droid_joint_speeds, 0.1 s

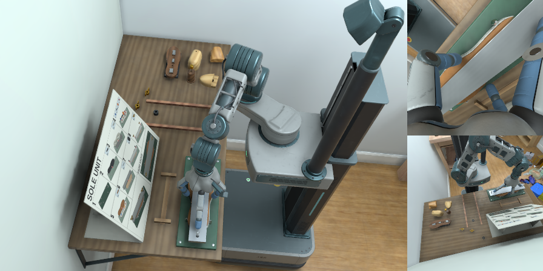R joints 35 -105 28 97 0 55 70, 335 292 56, 0 0 -100, 100 0 0, 73, tips 0 -46 158, 124 0 139, 0 46 158, -124 0 138. Torso joints 573. Base. Camera 364 986 1357, -1 -58 -81, -100 -7 7

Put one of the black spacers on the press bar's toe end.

[-0.03, 0.03, -0.10, -0.04, 0.00, 0.14, 0.00, 0.53, 0.000, 0.000, 0.000, 0.000, 0.000, 0.000, 0.000, 0.000, 0.000, 0.000, 0.000, 0.000, 0.000, 0.000, 0.000, 0.00]
